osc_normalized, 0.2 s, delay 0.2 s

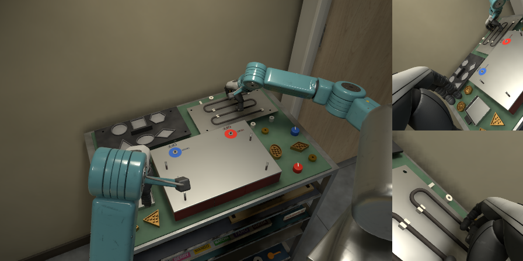R 720 -252 866, -4 2 -100, 94 -34 -5, 30, tips 16 15 107, 16 78 108, 6 43 74. L 483 284 1141, 1 0 -100, -85 53 -1, 59, tips 15 -10 124, 21 -84 126, 4 -84 125. Base. Camera 141 434 1683, 52 -44 -73, -67 -74 -3

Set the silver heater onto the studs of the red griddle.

[0.002, 0.001, -0.045, 0.000, 0.000, 0.000, 0.37, 0.000, 0.000, 0.000, 0.000, 0.000, 0.000, 0.000, 0.000, 0.000, 0.000, 0.000, 0.000, 0.000, 0.000, 0.000, -0.24, 0.000, 0.000, 0.000, 0.000, 0.000, 0.000, 0.000, 0.000, 0.000, 0.000, 0.000, 0.000]
